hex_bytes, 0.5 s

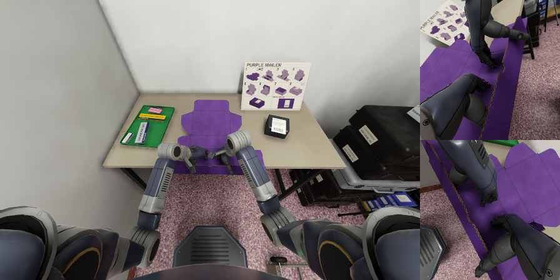R 73 623 330, 16 94 -30, -41 34 85, 96, tips 14 -14 122, 21 106 124, 5 107 125, -13 106 122, -27 101 104. L -59 642 350, -2 100 -1, -74 -2 -68, 79, tips 15 -4 125, 21 -96 127, 4 -99 124, -12 -97 121, -28 -98 106. Base. Head 0 52. Camera 1459, 0 79 62, 100 0 0

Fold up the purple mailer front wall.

83C81F7F18158678F800080A8018008008008007F981880F8008008008008008005888E95FD87480D4DE62E7FA78C7FA8018B37FC8008C27FB8028DE7FF7FD8AF837800800800800800
